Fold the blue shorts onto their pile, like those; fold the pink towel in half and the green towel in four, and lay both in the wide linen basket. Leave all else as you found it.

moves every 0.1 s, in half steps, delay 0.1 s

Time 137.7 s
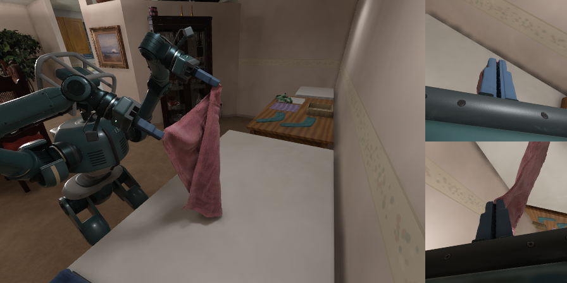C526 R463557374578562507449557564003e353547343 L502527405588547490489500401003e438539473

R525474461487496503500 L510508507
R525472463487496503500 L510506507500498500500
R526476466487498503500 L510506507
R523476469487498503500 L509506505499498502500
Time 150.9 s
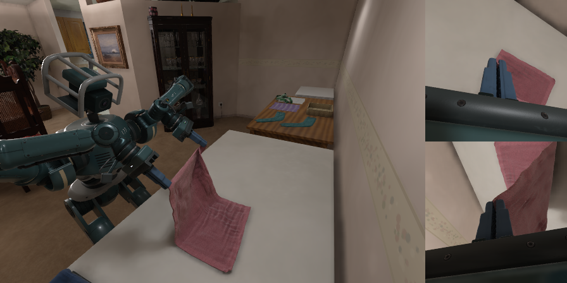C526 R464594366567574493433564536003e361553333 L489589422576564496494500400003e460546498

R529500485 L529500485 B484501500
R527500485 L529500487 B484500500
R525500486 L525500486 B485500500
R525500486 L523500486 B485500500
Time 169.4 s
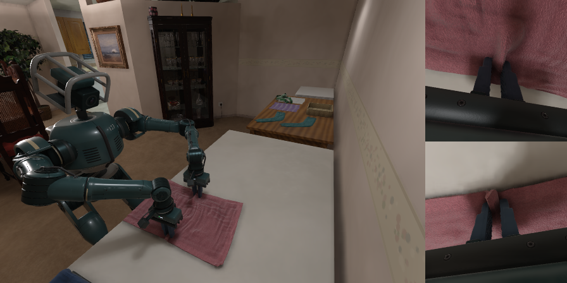C526 R454661375500600500408500540011e386583355 L477659426501600499409501541013e460603500

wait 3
R500502500 L500502500500500500500
hold
hold
L500502500
hold
R500498500 L500500500
R500490500 L500492500
R500482500 L500484500
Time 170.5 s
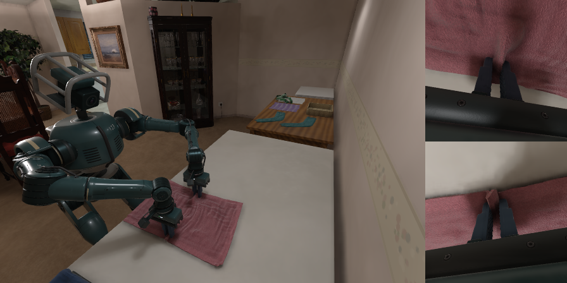C526 R454660375500600499408500540011e386582355 L477659426501600499409501541013e460603500

R500474500 L500476500
R500468500 L502472501
R500464500 L502468501
R500462500 L499464502
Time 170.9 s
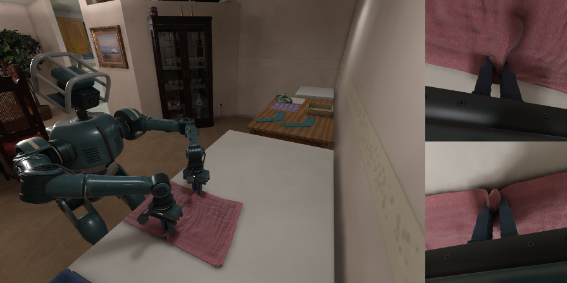C526 R454654375500600500408500540011e384579355 L477654426501600499409501541013e461601500

R500458500 L500460500
R499454498 L500456500
R499452498499502498500 L502452501499502498500
R499448498 L502450501
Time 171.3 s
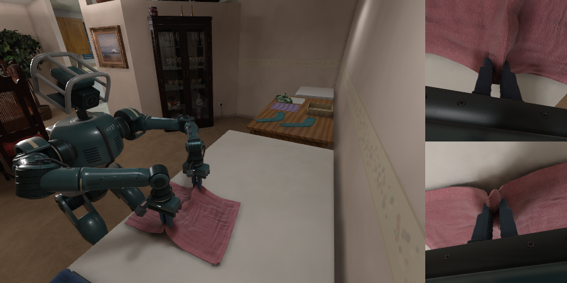C526 R454645375500600499408500540011e383575355 L477645426501600499409501541013e461597500

R498446499499502498500 L502446501499502498500
R498444499499502498500 L502444501
R496444499499502498500 L502442499499502498500e498468499
R497442497499502498500 L502442499499502498500e497464497
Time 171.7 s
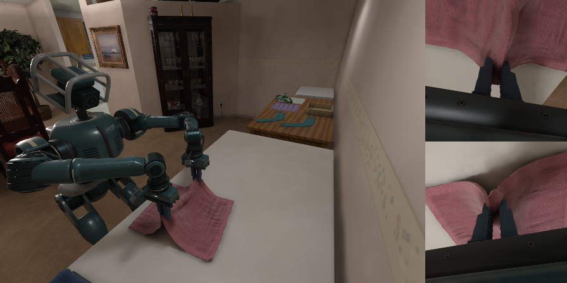C526 R454634375502600498409503541011e380569355 L477633426503600498409503542012e460591500

R499440498499502496500 L502440499499502496500
R499440498e489470509 L502440499499502496500
R499438498497502495500e487466509 L503438497497502495500
R498440499497502495500 L502440499497502495500
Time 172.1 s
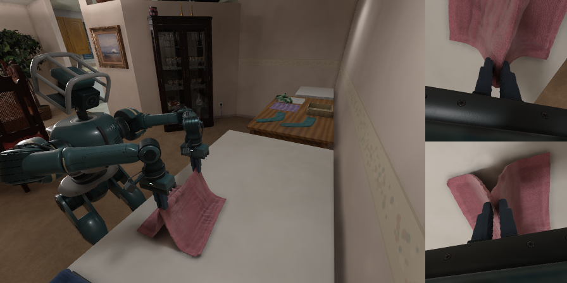C526 R453622374505600498410505542011e378565355 L478622426505600497410506543012e460586499

R499446498497502495500 L504444499497502495500
R501466498 L504466499
R500488500499500498500
hold
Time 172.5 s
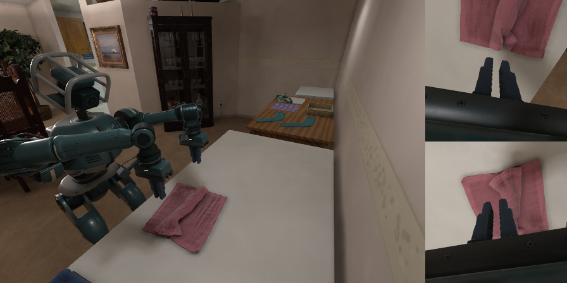C526 R453611374508600496410509543011e376560357 L478611426508600495411509544012e459581498

hold
R500500500 L500500500
B504500500
B516500500
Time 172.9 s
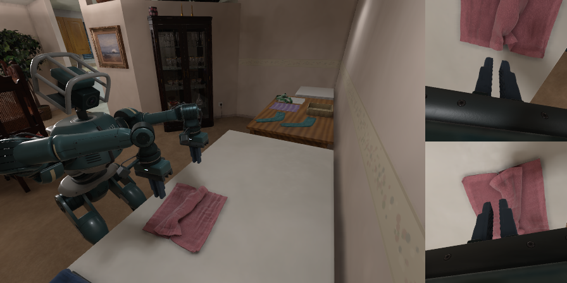C526 R453611374508600495410510543011e376560356 L479611426508600495411510544012e459581498

B533500500
B545500500
B549500500
B543500500
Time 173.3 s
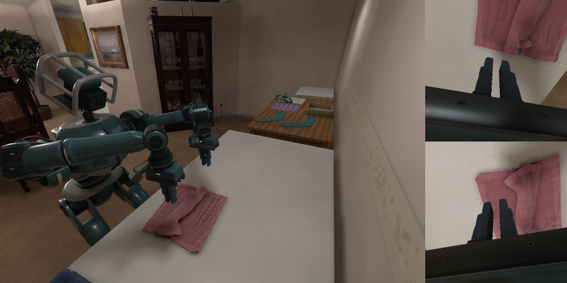C526 R466612367508600495410509543011e386560351 L491611419508600495411509544012e469581493

B530500500
B513500500
hold
hold
